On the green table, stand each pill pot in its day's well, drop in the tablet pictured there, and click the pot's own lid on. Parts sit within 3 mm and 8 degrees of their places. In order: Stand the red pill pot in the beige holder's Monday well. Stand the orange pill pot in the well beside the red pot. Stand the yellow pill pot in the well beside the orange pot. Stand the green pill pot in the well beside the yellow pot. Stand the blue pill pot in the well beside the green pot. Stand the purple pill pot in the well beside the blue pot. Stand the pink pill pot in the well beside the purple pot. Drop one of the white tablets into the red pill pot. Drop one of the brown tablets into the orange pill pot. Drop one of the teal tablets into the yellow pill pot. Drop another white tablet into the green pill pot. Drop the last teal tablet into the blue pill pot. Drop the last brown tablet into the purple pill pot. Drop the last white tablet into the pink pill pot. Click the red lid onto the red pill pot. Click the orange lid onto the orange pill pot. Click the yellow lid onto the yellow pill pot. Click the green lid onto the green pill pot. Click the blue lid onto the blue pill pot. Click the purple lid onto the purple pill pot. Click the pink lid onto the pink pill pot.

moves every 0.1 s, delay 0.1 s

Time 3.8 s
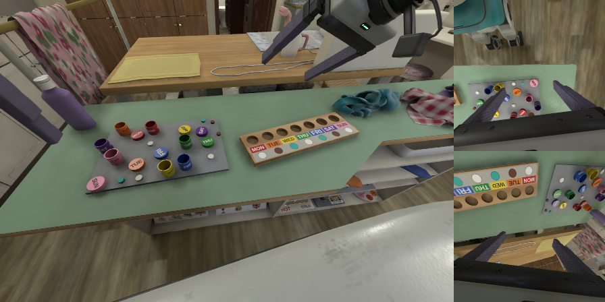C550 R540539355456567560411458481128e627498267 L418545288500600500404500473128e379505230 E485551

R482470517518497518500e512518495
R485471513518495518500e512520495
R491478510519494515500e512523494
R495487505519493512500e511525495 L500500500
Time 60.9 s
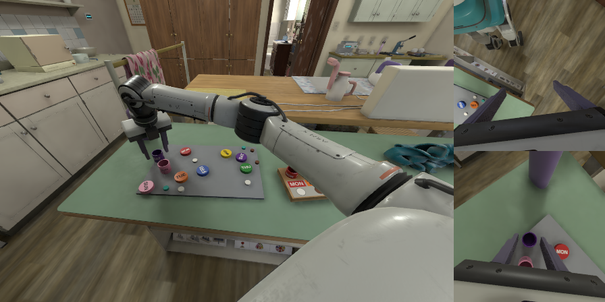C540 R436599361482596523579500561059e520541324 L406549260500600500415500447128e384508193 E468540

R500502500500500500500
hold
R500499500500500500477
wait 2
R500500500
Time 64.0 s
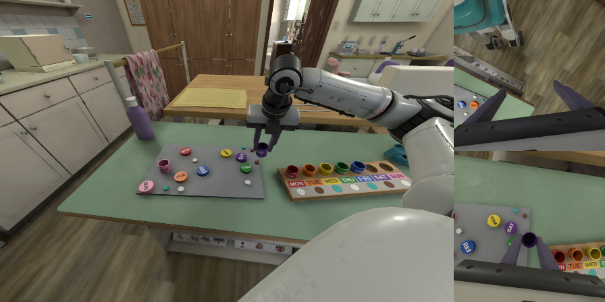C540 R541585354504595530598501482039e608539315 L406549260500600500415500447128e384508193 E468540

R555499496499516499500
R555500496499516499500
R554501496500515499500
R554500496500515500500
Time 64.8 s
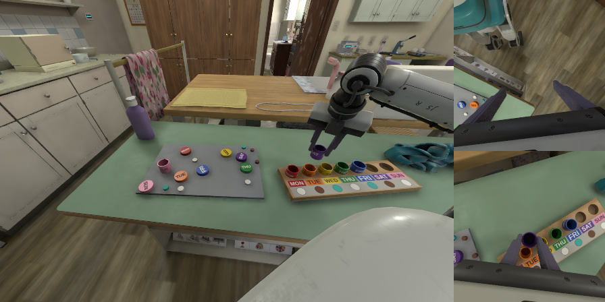C540 R589585350517595524581500441039e631537284 L406548260500600500415500447128e384508193 E468540

R554500496500512500500
R554500496500511499500
R554500496500510499500
R554500496500509499500
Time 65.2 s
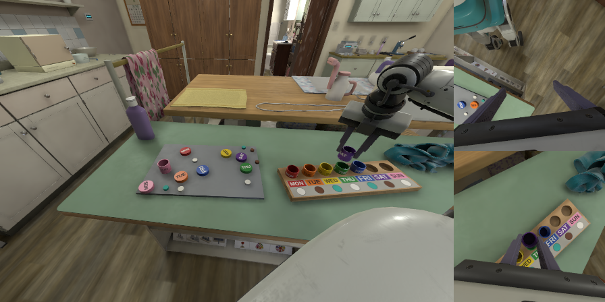C540 R613585348521596521569500428039e634536270 L406548260500600500415500447128e384508193 E468540

R552500496500508500500e503503481
R546501497500507500500
R537504497500505499500
R523512498
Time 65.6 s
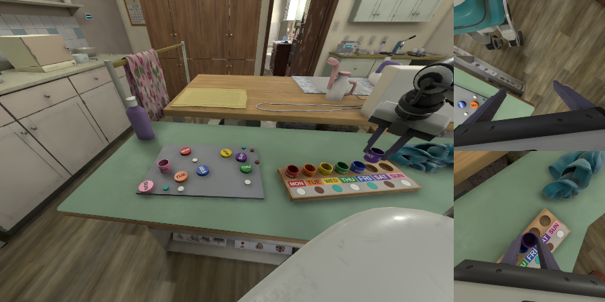C540 R633586347523596518562500421039e635537263 L406548260500600500415500447128e384508193 E468540

R510519500500501499500
R503518501
R500513500
R499506499
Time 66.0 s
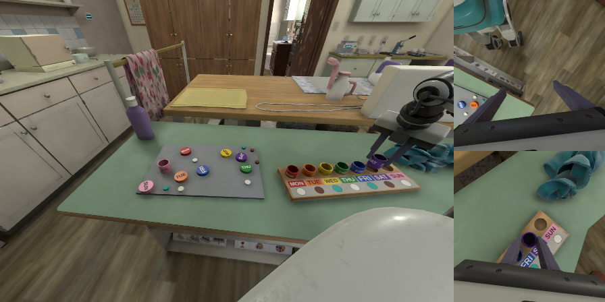C540 R636593347524596518561500421039e635537262 L406548260500600500415500447128e384508193 E468540

hold
R500500500
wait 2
R500502501
R500503501
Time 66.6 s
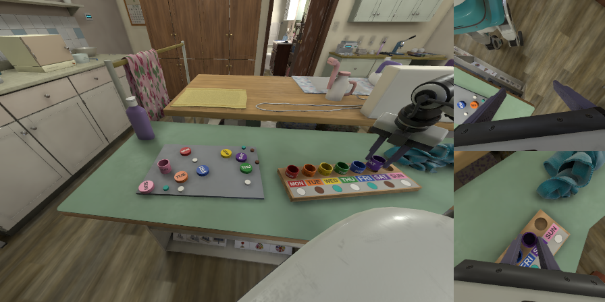C540 R636594347524595518561500421039e635537262 L406548260500600500415500447128e384508193 E468540

R500504500
R500505500
R500506500
R500506500
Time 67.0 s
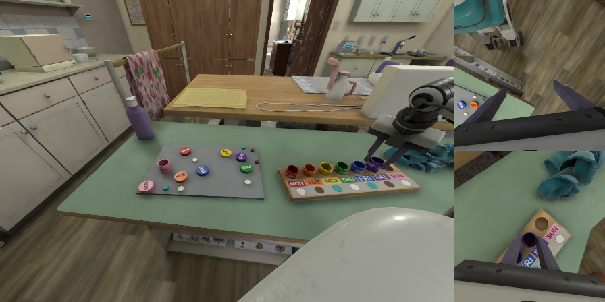C540 R636596347524595518561500421039e635537262 L406548260500600500415500447128e384508193 E468540

R500505500
R500505500
R500506500
R500505500500500500514
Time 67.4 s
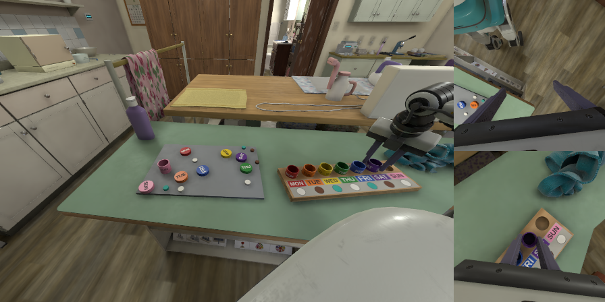C540 R636598347524595518561500421039e635537261 L406548260500600500415500447128e384508193 E468540

hold
hold
hold
hold
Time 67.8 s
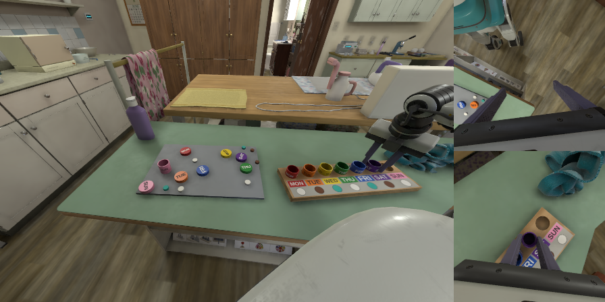C540 R636599347524595518561500421053e635537261 L406548260500600500415500447128e384508193 E468540

hold
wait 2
R500487500e500504501
R497474500
R485472500500499500500
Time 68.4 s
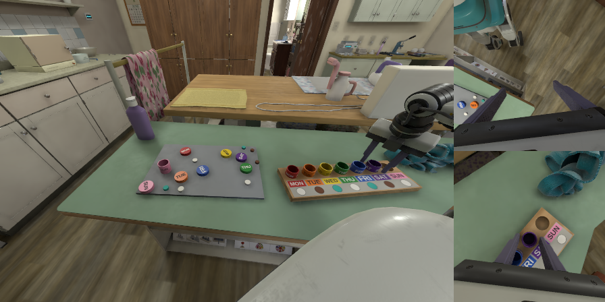C540 R636597347524595518561500421053e635537261 L406548260500600500415500447128e384508193 E468540

R471478499500498500507
R457488500500497500500
R448496501499497501500
R445499500499496501500e496503526
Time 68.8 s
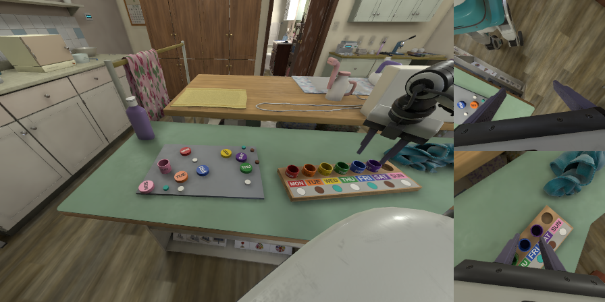C540 R621587347523595519564500423058e635536268 L406548260500600500415500447128e384508193 E468540

R445501500499495501500
R445501500500495501500
R444500500499494501500
R444500500499494501500
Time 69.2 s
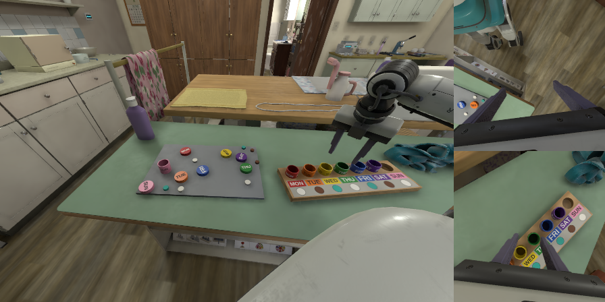C540 R596587347521596520569500428060e632537281 L406548260500600500415500447128e384508193 E468540

R444501500499494501500
R444500500499493501500
R444500501500492501500
R444500500500492501500
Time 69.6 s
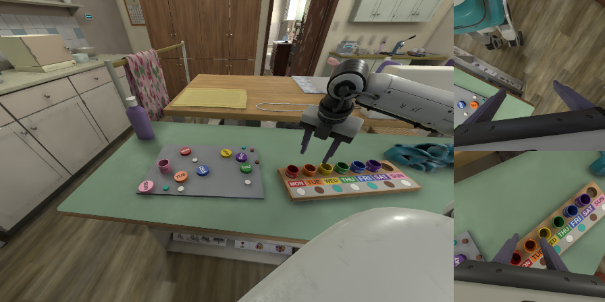C540 R572587347518596521576500435060e622538300 L406548260500600500415500447128e384508193 E468540

R444500500499493501500
R444500500499493501500
R444500500499492501500e460499536 Le500500499
R444500501499492501500
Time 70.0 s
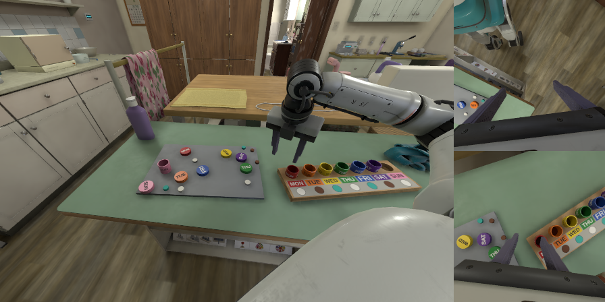C540 R547587347515596522583500444060e606539318 L406548260500600500415500447128e384508193 E468540

R444500501499492501500
R444501500499492501500e455492524 Le500500500
R445500500500492501500e457481519
R445499500500493501500e456485516
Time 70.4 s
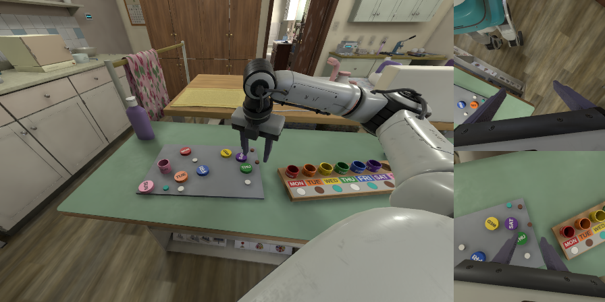C540 R522587347512597522589499454060e585535329 L406548260500600500415500447128e384508193 E468540

R444500500499493501500e453488513
R444501500499492501500e452487509
R444500501500493501500e451491506
R444499500500494501500e451497503
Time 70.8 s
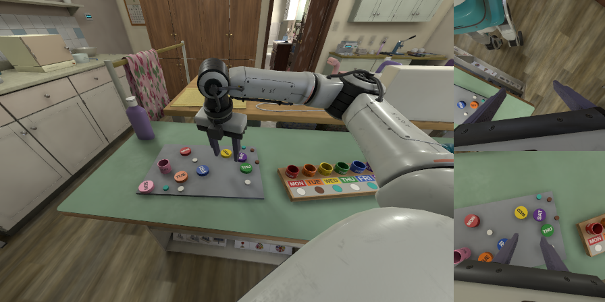C540 R498587347510597522593499464060e563530333 L406548260500600500415500447128e384508193 E468540

R444500500500494502500e450497499
R444501500500494502500
R445500501500494501500
R446501501500495501500
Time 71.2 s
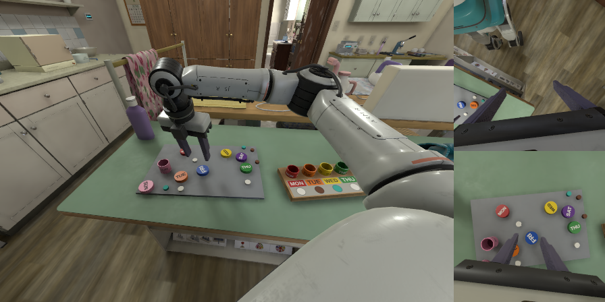C540 R476587347507597522596499472060e546529333 L406548260500600500415500447128e384508193 E468540

R448503501500496501500
R455505501500497501500
R464506501501498501500
R477507501501498501500
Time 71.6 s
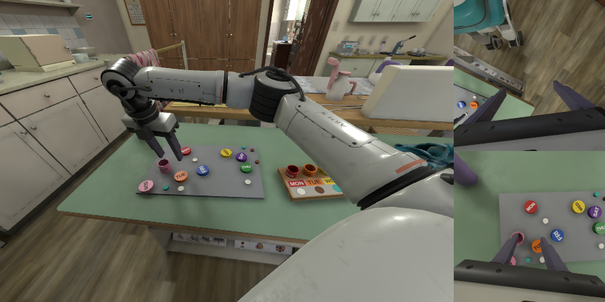C540 R452589346506598521597499478060e521529324 L406548260500600500415500447128e384508193 E468540

R488508501
R495505501
hold
hold
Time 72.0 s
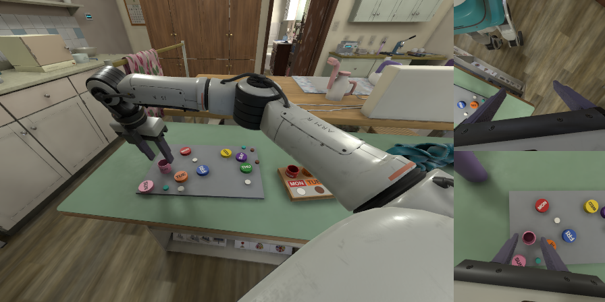C540 R447591347505597522598500479060e518531322 L406548260500600500415500447128e384508193 E468540

hold
hold
R500510500
R500518500
R501519500
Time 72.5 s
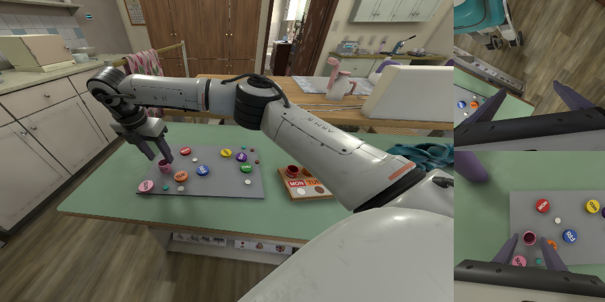C540 R447594347505597522598500479060e518533323 L406548260500600500415500447128e384508193 E468540

R501514500
R500508500
hold
hold
